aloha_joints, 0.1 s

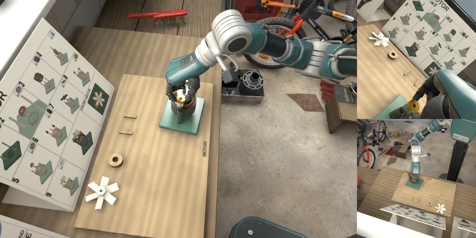R joints 29 42 -23 118 48 -83 12, 515 -154 149, 0 0 -100, 89 45 0, 10, tips 15 29 124, 15 64 126, 6 45 62, -10 42 56, -22 41 51. Torso joints 766. Camera 365 280 721, 19 -53 -83, -93 -37 3
[0.501, 0.729, -0.408, 2.054, 0.840, -1.451, 0.213, 0.11, 0.015, 0.029, 0.124, 0.015, 0.064, 0.126, 0.006, 0.045, 0.062, -0.010, 0.042, 0.056, -0.022, 0.041, 0.051, 0.766]

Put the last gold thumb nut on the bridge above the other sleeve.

[0.493, 0.729, -0.409, 2.051, 0.835, -1.441, 0.210, 0.00, 0.016, 0.037, 0.122, 0.016, 0.056, 0.123, 0.006, 0.045, 0.062, -0.010, 0.043, 0.056, -0.021, 0.041, 0.051, 0.766]
